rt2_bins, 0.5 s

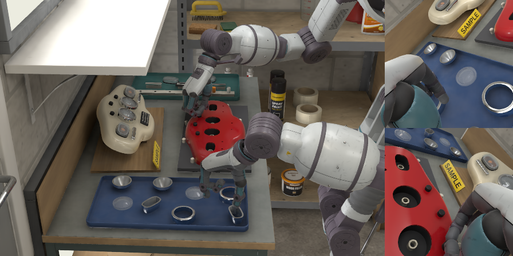R 543 -97 56, 0 -1 -100, 64 77 -1, 0, tips 24 49 133, 28 65 134, 9 54 91. L 457 386 68, 0 0 -100, -90 43 0, 41, tips 22 -16 153, 21 -100 155, 8 -54 93. Base. Camera 451 1592 925, 6 -88 -48, -100 -6 -1

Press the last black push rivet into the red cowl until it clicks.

0 128 128 109 128 128 128 255 131 142 120 132 115 120 128 128 123 128 128 128 128 128 128 166 128 128 128 128 128 128 128 128 128 128 128 128
